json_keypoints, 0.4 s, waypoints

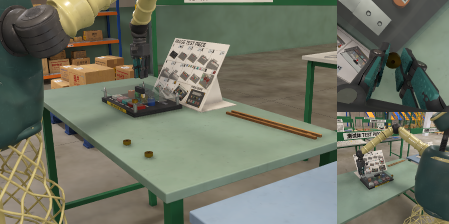R 816 -97 108, 0 0 -100, 10 99 0, 22. Base. Camera -847 -1113 466, 85 45 -27, 46 -89 -3
{"arm": {"points": [816.1, -97.0, 228.0, 813.6, -117.6, 108.0, 817.9, -76.2, 108.0]}, "base": [0.0, 0.0, 0.000]}

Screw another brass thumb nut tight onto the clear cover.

{"arm": {"points": [826.2, -102.1, 213.8, 824.8, -112.2, 93.8, 826.9, -91.8, 93.8]}, "base": [0.1, 0.0, 0.000]}
